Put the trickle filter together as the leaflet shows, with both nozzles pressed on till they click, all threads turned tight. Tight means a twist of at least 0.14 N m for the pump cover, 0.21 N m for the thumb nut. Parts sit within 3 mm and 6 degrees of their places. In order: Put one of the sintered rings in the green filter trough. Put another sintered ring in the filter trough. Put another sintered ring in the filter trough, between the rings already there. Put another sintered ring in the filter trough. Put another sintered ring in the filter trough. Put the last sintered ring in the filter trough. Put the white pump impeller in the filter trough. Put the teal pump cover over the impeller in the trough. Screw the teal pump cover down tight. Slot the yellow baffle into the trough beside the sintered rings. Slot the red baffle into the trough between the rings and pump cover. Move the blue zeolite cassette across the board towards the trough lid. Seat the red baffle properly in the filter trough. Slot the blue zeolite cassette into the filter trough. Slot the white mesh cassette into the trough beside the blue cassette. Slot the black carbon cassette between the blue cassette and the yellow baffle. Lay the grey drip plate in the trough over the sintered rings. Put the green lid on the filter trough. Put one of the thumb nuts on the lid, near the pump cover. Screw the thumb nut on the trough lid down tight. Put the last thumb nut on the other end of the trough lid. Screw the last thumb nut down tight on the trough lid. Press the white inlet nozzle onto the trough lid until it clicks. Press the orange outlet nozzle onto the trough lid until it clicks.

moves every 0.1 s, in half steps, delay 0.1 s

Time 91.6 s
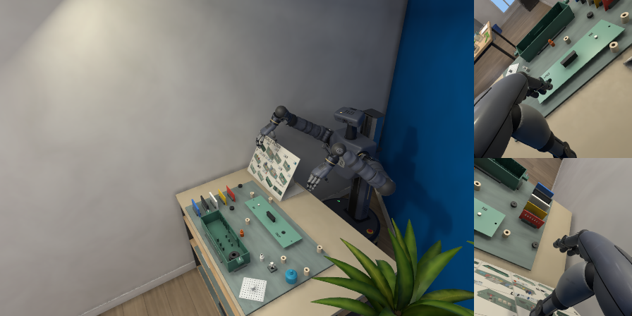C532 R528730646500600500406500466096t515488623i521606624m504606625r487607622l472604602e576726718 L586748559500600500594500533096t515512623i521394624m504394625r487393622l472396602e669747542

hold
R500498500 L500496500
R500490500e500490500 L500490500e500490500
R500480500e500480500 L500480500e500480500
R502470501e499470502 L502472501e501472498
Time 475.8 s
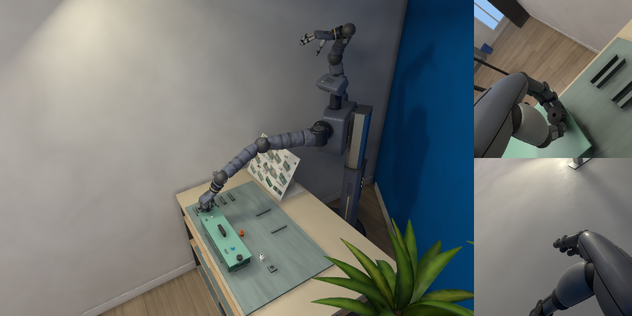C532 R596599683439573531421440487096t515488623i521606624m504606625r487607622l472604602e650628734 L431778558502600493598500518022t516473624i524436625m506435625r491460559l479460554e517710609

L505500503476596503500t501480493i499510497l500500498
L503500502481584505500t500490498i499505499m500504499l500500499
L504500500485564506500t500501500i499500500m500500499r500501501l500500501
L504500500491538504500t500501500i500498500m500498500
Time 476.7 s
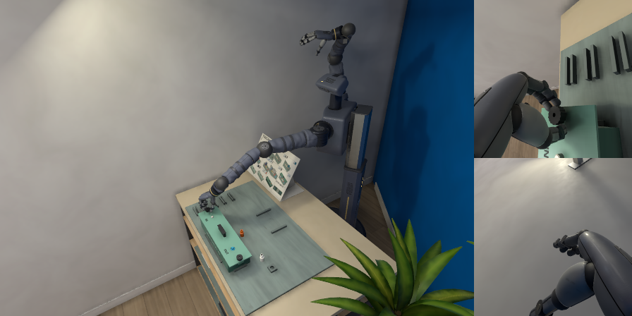C532 R596599683439573531421440487096t515488623i521606624m504606625r487607622l472604602e650628734 L431778558486597478584500446029t516476625i524432625m506432625r491460559l479459553e519709596

L498500499507472495500i500499500r500500501l501500501
L496500500513446493500r500500502l500500502
L497500498517422494500
L497498498520410497500t500499500r500500502l500501503e490494554
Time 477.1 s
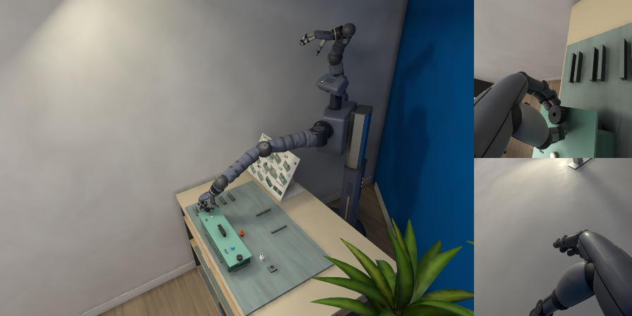C532 R596599682439573531421440487096t515488623i521606624m504606625r487607622l472604602e650628734 L431778558493598481594500465030t516477625i524432625m506431625r491460560l479459554e518709599

L497498496522408501500r500500502l501502503
L499498497522408505500t499499500
L502500497519410506500m500499500r499500502l500500502
L501498498517412510500r499500502l500500502e498524540
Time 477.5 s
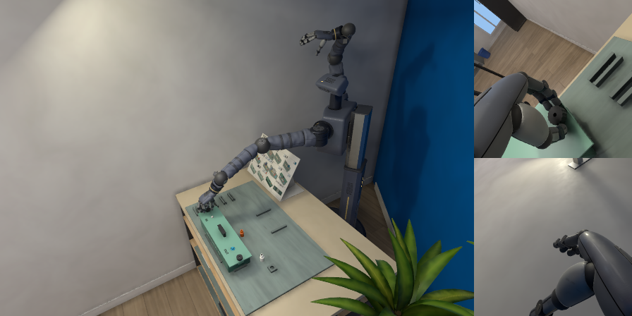C532 R597599683439573531421440487096t515488623i521606624m504606625r487607622l472604602e650628734 L431778558501600496595500530030t516476625i524431625m506431625r491460562l479461558e517710609

L503500499517412514500r500500502
L503500499515412518500r500500502
L504500500513412518500
L503500502510414519500t500499500i500503500m500503500r500499501
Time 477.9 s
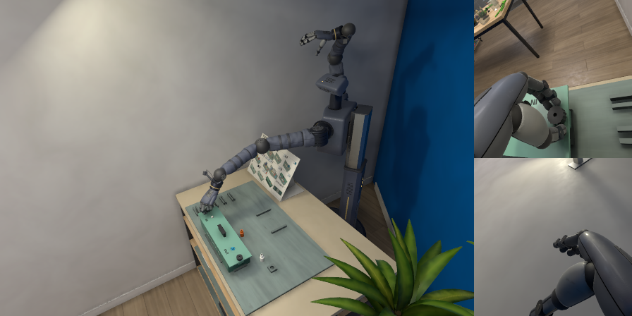C532 R596599683439573531421440487096t515488623i521606624m504606625r487607622l472604602e650628734 L431778558491599507558500581030t515476625i524431625m506430625r490460565l479461559e517716617

L503500502505426516500i500505500m500505500
L502502501502448513500i500505500
L501500498502486505500m500505500e497496496
L500500500500524496500t501495499m500501499
